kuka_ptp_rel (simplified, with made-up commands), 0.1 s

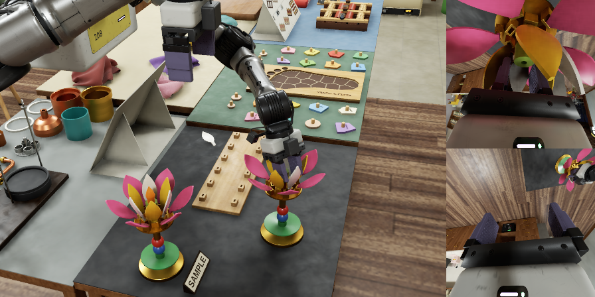R joints 111 64 -86 101 104 -110 40, 469 -388 650, 0 0 -100, 0 100 0, 94. L joints 52 4 -72 70 41 -69 24, 574 -80 220, 29 -22 -93, 62 79 1, 36. Torso joints 554. Base. Camera 761 -1086 975, -28 78 -55, 95 31 -5

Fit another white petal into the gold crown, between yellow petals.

L: GRIP(50.6)
